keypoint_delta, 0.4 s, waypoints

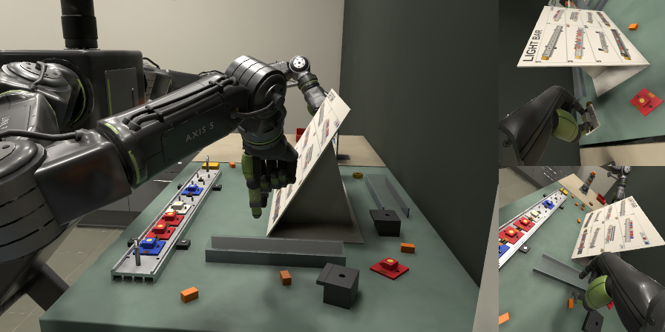R 17 241 613, -1 100 -1, 26 1 97, 15, tips 15 25 124, 15 68 125, 7 43 74, -10 40 66, -21 39 60. L 234 242 1235, 36 93 4, -16 1 99, 7, tips 15 -31 124, 16 -62 125, 7 -45 62, -10 -42 56, -22 -42 51. Base. Camera 368, 0 28 96, 100 0 0

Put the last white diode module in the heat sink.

R491497500503500504501499495t500500500i500500500m500500500r500500500l500500500 L491495501503499493501500506t504469487i505531485m500500500r500500500l500500500 B424469605
